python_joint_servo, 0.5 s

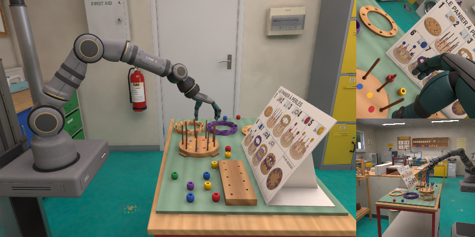R joints -28 30 -4 86 -23 29 40, 585 212 172, 3 3 -100, 100 3 4, 66, tips 13 -1 105, 20 77 105, 5 78 105. Torso joints 531. Base. Camera 538 -707 495, -7 94 -33, 100 6 -3
arm.servo_j([-0.480, 0.524, -0.069, 1.502, -0.397, 0.502, 0.698])
arm.gripper.move(0.066)
arm.move_thumb(0.013, -0.001, 0.105)
arm.move_index(0.020, 0.077, 0.105)
arm.move_middle(0.005, 0.078, 0.105)
torso.move(0.531)
base.move(0.000, 0.000, 0.000)

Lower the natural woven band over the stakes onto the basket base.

arm.servo_j([-0.699, 0.554, -0.029, 1.524, -0.484, 0.478, 0.759])
arm.gripper.move(0.036)
arm.move_thumb(0.013, 0.013, 0.105)
arm.move_index(0.020, 0.065, 0.105)
arm.move_middle(0.005, 0.067, 0.105)
